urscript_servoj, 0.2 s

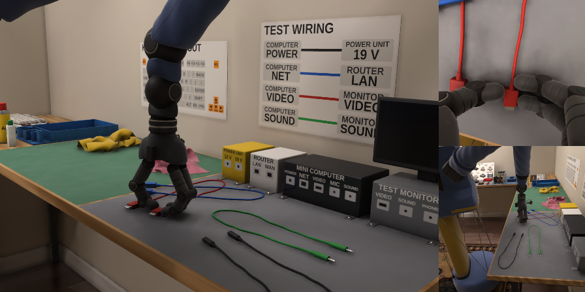R joints -51 134 26 139 -49 -3 -103, 476 -321 1, -4 0 -100, -2 -100 0, 14, tips 0 -21 158, 15 12 159, -15 19 160. Torso joints 655. Base. Camera -323 -850 345, 88 43 -20, 44 -90 1
servoj([-0.8941, 2.3413, 0.4581, 2.4275, -0.8591, -0.0530, -1.7948])
rq_move(231)
set_thumb([0.000, -0.021, 0.158])
set_index([0.015, 0.012, 0.159])
set_middle([-0.015, 0.019, 0.160])
set_torso([0.655])
set_base([0.000, 0.000, 0.0000])

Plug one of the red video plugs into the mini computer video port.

servoj([-0.9022, 2.3423, 0.4582, 2.4237, -0.8548, -0.0531, -1.7986])
rq_move(238)
set_thumb([0.000, -0.017, 0.157])
set_index([0.015, 0.011, 0.159])
set_middle([-0.015, 0.016, 0.159])
set_base([0.000, 0.000, 0.0001])
